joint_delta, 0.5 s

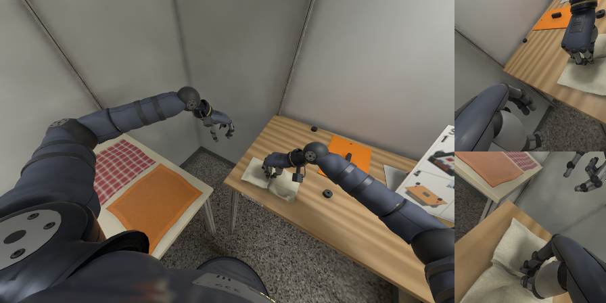R joints 57 30 -71 91 78 -58 -26, 520 -22 16, 0 0 -100, 22 98 0, 0, tips 14 34 125, 24 49 125, 7 51 125, -10 40 60, -21 40 53. L joints 71 57 -71 104 78 -58 4, 556 207 134, 0 0 -100, -75 66 0, 36, tips 15 -21 124, 24 -72 126, 6 -73 125, -10 -40 66, -21 -39 59. Torso joints 715. Base. Head 20 49. Camera 123 27 574, 62 23 -75, 34 -94 0

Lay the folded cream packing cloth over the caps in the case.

R516506508519505479518499t502512497i499495498m499495498r499502497l500501498 L500501500501500500500499t500500500i500500500m500501500r500500500l500500500 B500500500
